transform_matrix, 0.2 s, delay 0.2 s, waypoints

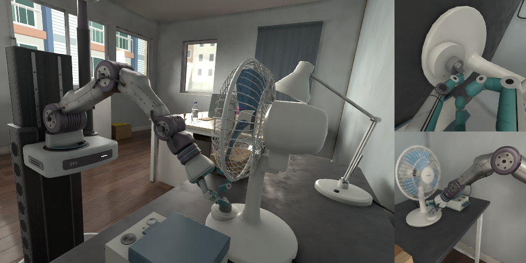R 671 52 66, 71 6 -70, 69 -25 68, 8, tips 0 1 123, 14 8 91, -14 8 91. Camera 833 -365 326, -50 84 -20, 85 52 7
matrix: 0.134 0.692 0.709 0.671 0.967 -0.248 0.060 0.052 0.218 0.678 -0.703 0.066; gripper: 0.008; thumb: 0.000 0.001 0.123; index: 0.014 0.008 0.091; middle: -0.014 0.008 0.091

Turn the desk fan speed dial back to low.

matrix: 0.127 0.693 0.710 0.672 0.967 -0.245 0.066 0.053 0.220 0.678 -0.701 0.066; gripper: 0.009; thumb: 0.000 -0.002 0.124
